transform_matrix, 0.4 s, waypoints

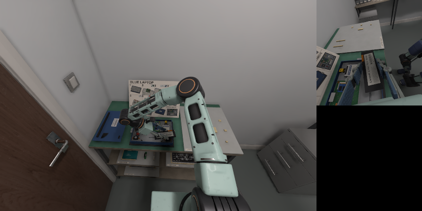R 439 117 103, 13 -73 -68, -98 -18 1, 51. Base. Head 2 43. Camera 3 138 753, 73 3 -68, 3 -100 0
matrix: 0.129 -0.983 0.128 0.439 -0.663 -0.181 -0.726 0.117 0.737 0.009 -0.675 0.103; gripper: 0.051
base: 0.000 0.000 0.000
head: 0.035 0.751

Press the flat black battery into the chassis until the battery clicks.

matrix: 0.129 -0.983 0.128 0.439 -0.662 -0.182 -0.727 0.117 0.738 0.009 -0.675 0.103; gripper: 0.043
base: -0.011 0.050 0.000
head: 0.037 0.751
